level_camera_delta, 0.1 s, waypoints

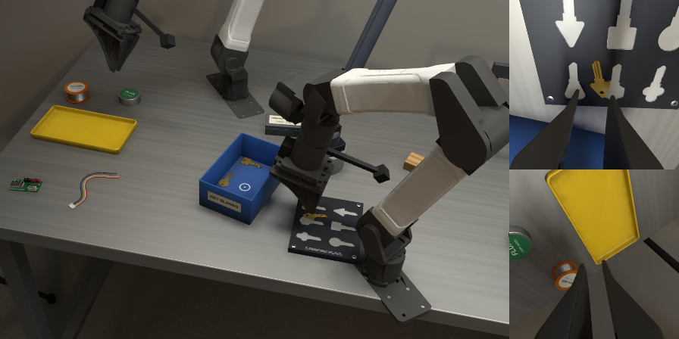R -254 655 1061, -43 88 -20, -35 -37 -86, 16. L 151 755 775, -16 99 5, -36 -1 -93, 28. Camera 796, 3 66 75, 100 -5 0

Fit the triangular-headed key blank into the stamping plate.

R500500500500500500499 L495509497499509501500
